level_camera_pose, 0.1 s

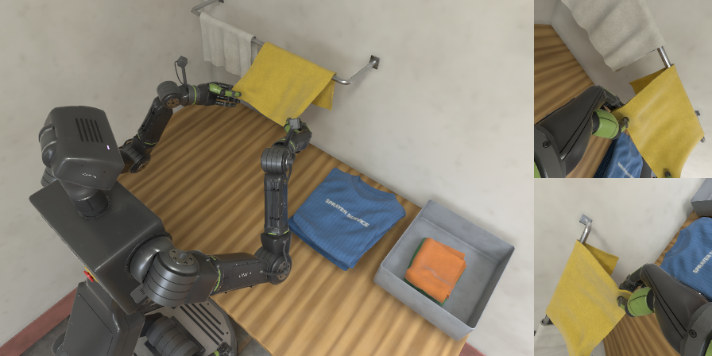R 73 733 847, -25 11 96, 90 39 19, 0, tips 14 43 122, 21 56 125, 4 55 124, -13 52 122, -28 54 109. L -96 737 985, 98 13 -13, -7 -40 -92, 0, tips 15 -44 121, 21 -58 125, 4 -58 124, -12 -54 122, -28 -56 110. Base. Camera 1924, 0 76 65, 100 0 0
R518683462475511596590539519000t500500500i500500500m500500500r500500500l500500500 L476684496598513487493460408000t500500500i500500500m500500500r500500500l500500500 B500500500

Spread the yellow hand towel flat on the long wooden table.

R515681458475516596589543516000t503513494i499490496m500496498 L473682493597518486495456411000t502489495i499511496m500502499r500499500
